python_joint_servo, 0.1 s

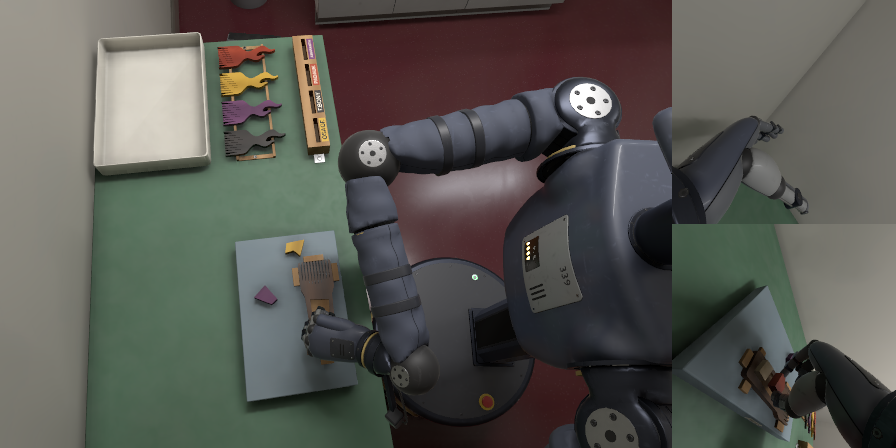R joints 87 -10 -103 96 48 -115 84, 447 61 65, 12 -57 -81, 99 13 6, 12, tips 15 28 124, 15 66 125, 7 44 63, -10 42 56, -22 42 51. L joints 28 31 9 143 7 -92 102, 510 341 348, 93 -30 -19, -32 -94 -8, 96, tips 15 12 123, 21 -106 124, 4 -106 125, -13 -107 122, -28 -104 102. Torso joints 635. Base. Camera 477 187 906, -6 -35 -93, -100 -1 7
right.servo_j([1.515, -0.175, -1.800, 1.681, 0.836, -2.011, 1.461])
right.gripper.move(0.012)
right.move_thumb(0.015, 0.028, 0.124)
right.move_index(0.015, 0.066, 0.125)
right.move_middle(0.007, 0.044, 0.063)
right.move_ring(-0.010, 0.042, 0.056)
right.move_little(-0.022, 0.042, 0.051)
left.servo_j([0.484, 0.547, 0.158, 2.503, 0.121, -1.610, 1.780])
left.gripper.move(0.096)
left.move_thumb(0.015, 0.012, 0.123)
left.move_index(0.021, -0.106, 0.124)
left.move_middle(0.004, -0.106, 0.125)
left.move_ring(-0.013, -0.107, 0.122)
left.move_little(-0.028, -0.104, 0.102)
torso.move(0.635)
base.move(0.000, 0.000, 0.000)

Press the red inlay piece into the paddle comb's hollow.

right.servo_j([1.501, -0.186, -1.812, 1.668, 0.823, -2.004, 1.468])
right.gripper.move(0.000)
right.move_thumb(0.016, 0.044, 0.120)
right.move_index(0.017, 0.051, 0.120)
right.move_little(-0.021, 0.041, 0.052)
